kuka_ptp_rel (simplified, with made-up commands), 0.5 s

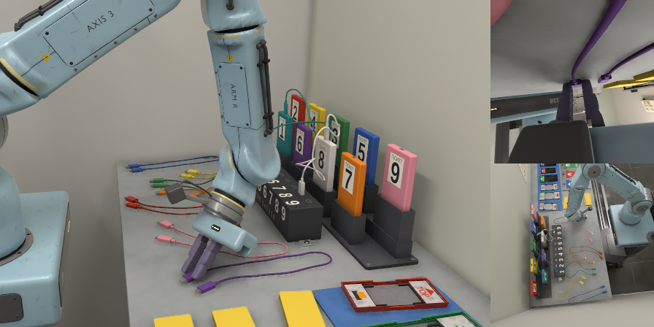R joints 7 49 10 122 -47 61 -14, 374 -50 815, -56 -30 -77, 48 -88 0, 14. Torso joints 522. Base. Camera 254 -732 1212, 27 91 -31, 96 -27 3

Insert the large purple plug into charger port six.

PTP_REL {A1 3.32, A2 -6.97, A3 2.81, A4 3.35, A5 3.94, A6 -5.62, A7 1.29}
GRIP(7.6)
